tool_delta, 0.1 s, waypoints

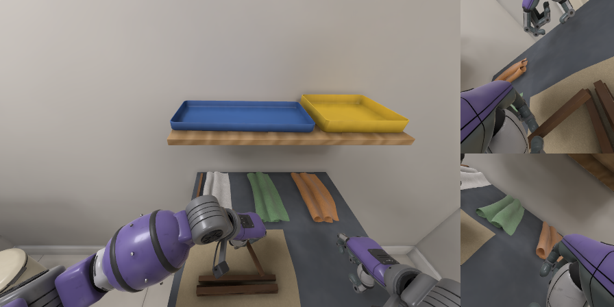R 286 483 198, 0 98 18, 0 -18 98, 25, tips 16 19 106, 17 74 108, 6 43 74, -10 40 66. L 47 490 257, -5 98 17, -93 1 -36, 1, tips 18 -35 106, 19 -56 108, 6 -45 63, -10 -43 57. Base. Head 0 36. Camera 541, 0 58 81, 100 0 0

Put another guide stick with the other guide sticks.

R501500500t501501500i500500500m500500500r500500499 L522513490494500468499t501496499i501504497m500501500r500500501 B501499500 E501500
